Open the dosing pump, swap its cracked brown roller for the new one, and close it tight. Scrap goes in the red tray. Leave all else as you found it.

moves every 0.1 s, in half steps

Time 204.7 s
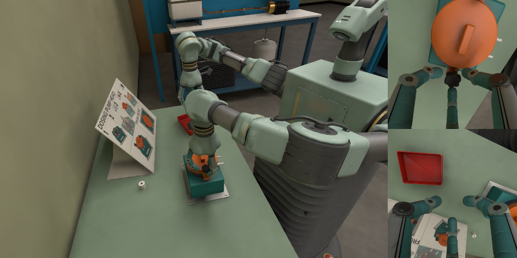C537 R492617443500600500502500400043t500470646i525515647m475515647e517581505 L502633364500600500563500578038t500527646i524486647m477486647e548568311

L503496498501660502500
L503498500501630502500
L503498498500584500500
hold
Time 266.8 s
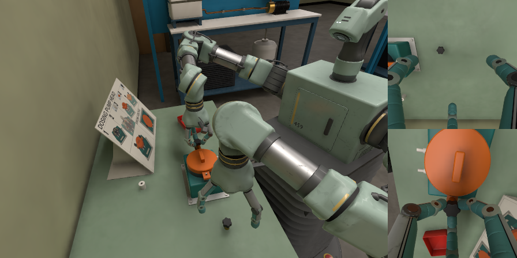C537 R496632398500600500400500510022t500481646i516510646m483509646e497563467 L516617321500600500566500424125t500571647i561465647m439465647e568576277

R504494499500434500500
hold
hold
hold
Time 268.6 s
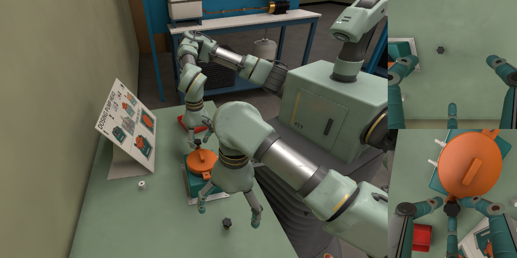C537 R496632398500600500400500493038t500473647i523513646m477514647e497563467 L516617321500600500566500424125t500571647i561465647m439465647e568576277

R503498500500632503500
R503496500501650502500
R503496500500658500500
R503498500500660500500
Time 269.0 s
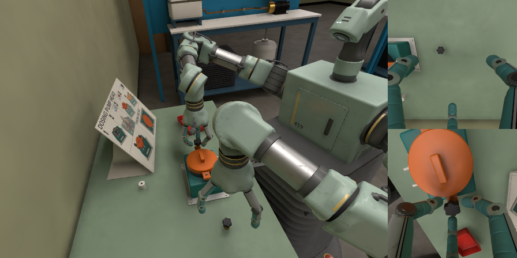C537 R496632398500600500425500567038t500473647i523513646m477514647e496564467 L516617321500600500566500424125t500571647i561465647m439465647e568576277

R503498500498660501500
R503498500498660501500e496512501
R504498499498660501500
R504496499500660500500
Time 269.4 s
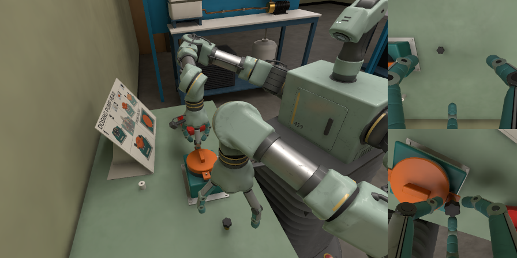C537 R496632398500600500503500600038t500473647i523513646m477514647e496566468 L516617321500600500566500424125t500571647i561465647m439465647e568576277

R504496499500660500500
R503498500500660500500
R502498499500660500500
R503498500500660500500
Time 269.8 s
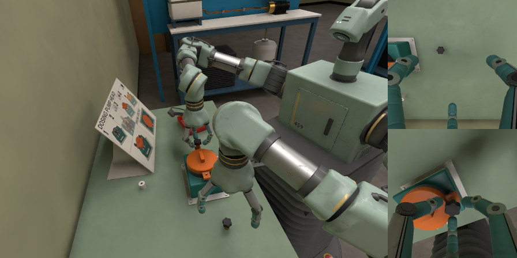C537 R496632398500600500578500562038t500473647i523513646m477514647e495569468 L516617321500600500566500424125t500571647i561465647m439465647e568576277

R502498499500660500500
R503496500500662500500e494518495
R503498500500662500500
R503496500500662500500
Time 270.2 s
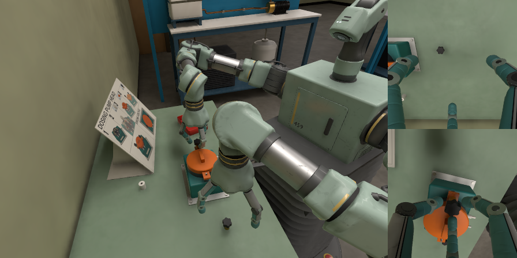C537 R496632398500600500598500480038t500473647i523513646m477514647e494572468 L516617321500600500566500424125t500571647i561465647m439465647e568576277

R504498499500660500500
R504498499500660500500
R502498499500660500500e495516496
R502498499500660500500
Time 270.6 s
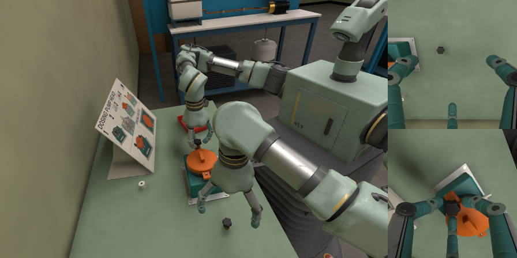C537 R496632398500600500547500412038t500473647i523513646m477514647e493576468 L516617321500600500566500424125t500571647i561465647m439465647e568576277

R503496500500660500500
R503496500500652500500
R504498499500612500500
R502498499500566500500
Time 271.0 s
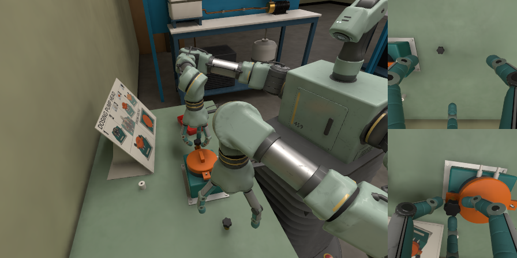C537 R496632398500600500475500403038t500473647i523513646m477514647e492579468 L516617321500600500566500424125t500571647i561465647m439465647e568576277

hold
hold
hold
hold
Rt500504500i497498500m504498500
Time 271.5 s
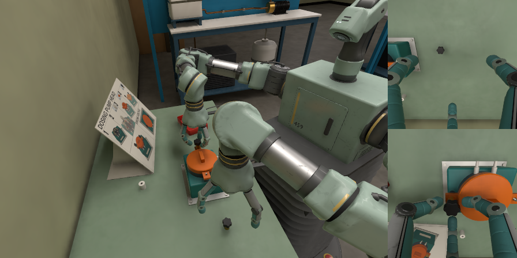C537 R496632398500600500467500405038t500473647i523513646m477514647e492579468 L516617321500600500566500424125t500571647i561465647m439465647e568576277

Rt500512500i490494500m511494500
Rt500512500
Rt500501499i498499499m502498498
Rt500504497i496497497m505496496
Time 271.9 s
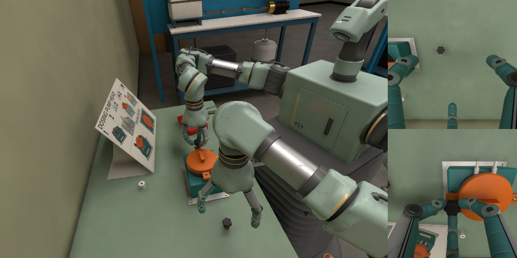C537 R496632398500600500468500405025t500480648i517510647m483510648e492579468 L516617321500600500566500424125t500571647i561465647m439465647e568576277

Rt500509494i489493493m512493492
Rt500512494i486492492m515491492
Rm513492493
R504494499501492502500
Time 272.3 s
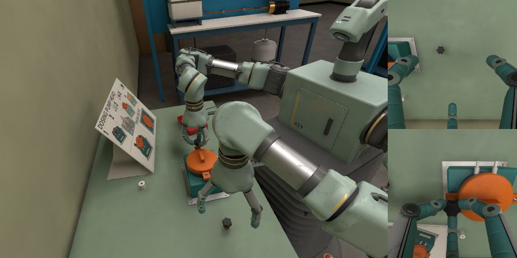C537 R496632398500600500468500405023t500480646i516510645m484509646e492579468 L516617321500600500566500424125t500571647i561465647m439465647e568576277

R504494499501452502500i488492493
R504494499501404502500
R504494499500368500500
R504494499500350500500
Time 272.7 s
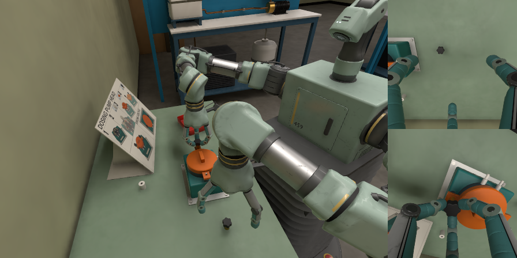C537 R496632398500600500516500401023t500480646i516510645m484509646e492578467 L516617321500600500566500424125t500571647i561465647m439465647e568576277

R503494500500344500500
R503494500500340500500
R503494500500340500500e506472498
R503494500500340500500
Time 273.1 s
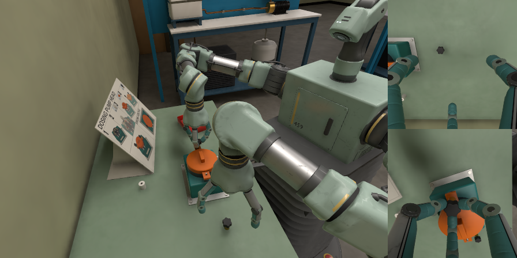C537 R496632398500600500586500448023t500481646i516510645m484509646e493574468 L516617321500600500566500424125t500571647i561465647m439465647e568576277

R503494500500340500500
R503494500501340502500
R503494500501340502500
R503494500501338502500
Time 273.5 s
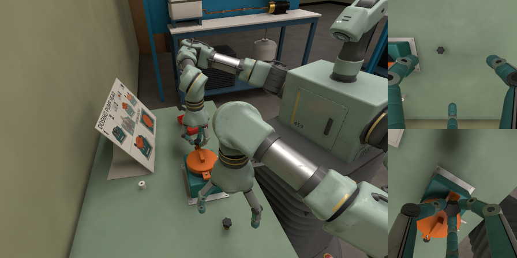C537 R496632398500600500595500532023t500481646i516510645m484509646e494571468 L516617321500600500566500424125t500571647i561465647m439465647e568576277

R502494499500338500500
R502494499500338500500
R502494499500340500500e505478494
R503494498501340502500
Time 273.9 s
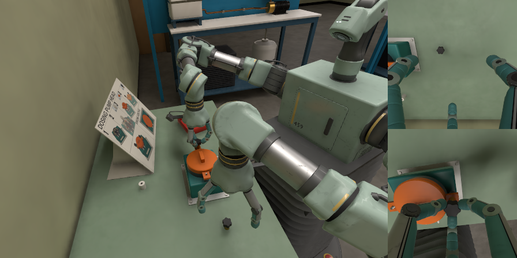C537 R496632398500600500536500593023t500481646i516510645m484509646e495568468 L516617321500600500566500424125t500571647i561465647m439465647e568576277

R504494499501340502500
R504494499500340500500
R504494499502340499500i489491493m513493493
R503494498502338499500
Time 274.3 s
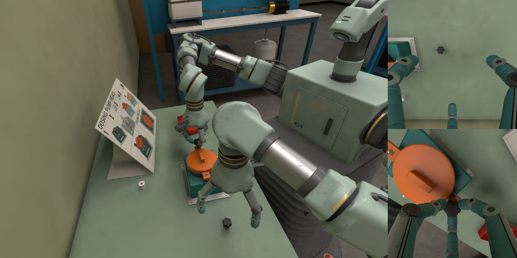C537 R496632398500600500452500588023t500481646i517510645m484510646e496565468 L516617321500600500566500424125t500571647i561465647m439465647e568576277

R504494499500338500500
R504494499500338500500
R504494499500340500500e505482494
R503496500500348500500
